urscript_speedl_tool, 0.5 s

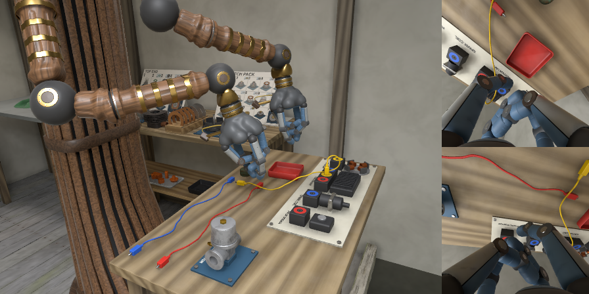R 79 398 877, 31 95 -9, 86 -24 44, 0, tips 0 32 117, 17 0 178, 1 -8 151, -17 0 178. L 234 381 1118, 16 97 -15, -78 22 58, 0, tips 0 -33 117, 20 0 179, -1 8 151, -20 0 179. Base. Camera 1323, -2 34 94, 100 5 0

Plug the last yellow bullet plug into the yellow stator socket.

speedl(in_tool([-0.066, -0.246, -0.030, 0.54, 0.18, -0.69]), a=5) # right
rq_move(255) # right
set_thumb([0.000, 0.000, 0.000]) # right
set_index([0.000, 0.000, 0.000]) # right
set_middle([0.000, 0.000, 0.000]) # right
set_ring([0.000, 0.000, 0.000]) # right
speedl(in_tool([0.142, 0.062, 0.022, -0.63, -0.01, -0.22]), a=5) # left
rq_move(255) # left
set_thumb([0.000, -0.002, 0.001]) # left
set_index([0.000, 0.000, 0.000]) # left
set_middle([0.000, 0.000, 0.000]) # left
set_ring([0.000, 0.000, 0.000]) # left
set_base([0.000, 0.000, 0.000])
